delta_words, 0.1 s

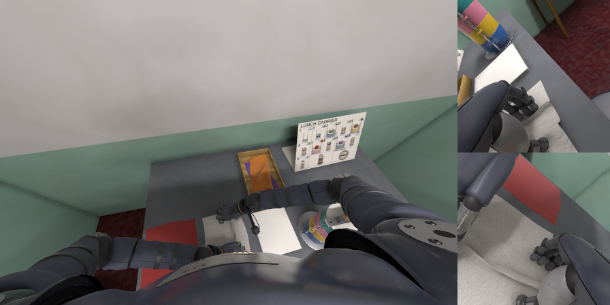R 3 815 170, -2 100 0, -99 -2 -13, 56, tips 15 12 124, 21 83 125, 4 83 125, -12 81 122, -28 83 110. L 22 815 11, 3 100 0, -99 3 -14, 43, tips 15 -20 124, 21 -78 126, 4 -78 126, -12 -76 122, -28 -78 110. Base. Head -9 54. Camera 831, 0 81 58, 100 0 0

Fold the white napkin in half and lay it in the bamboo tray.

R right 2 away 1 close 3t500504500i500497500m500499500r500497500l500497500 L right 1 down 2 open 11t501509500i500496500m500495500r500493500l501493499 B500500500 E500499
